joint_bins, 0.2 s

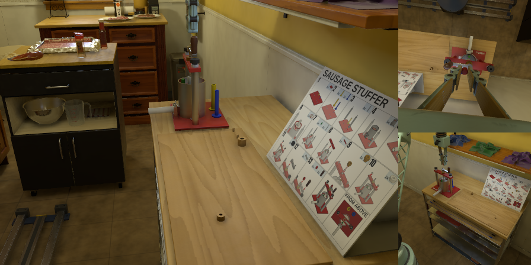R joints -21 35 77 -1 68 22, 834 299 1209, 0 -2 -100, 1 100 -2, 21. Torso joints 147. Base. Camera 656 -946 1378, 14 90 -41, 99 -16 -1

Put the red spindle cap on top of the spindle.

125 131 130 128 124 130 23 128 128 128 128
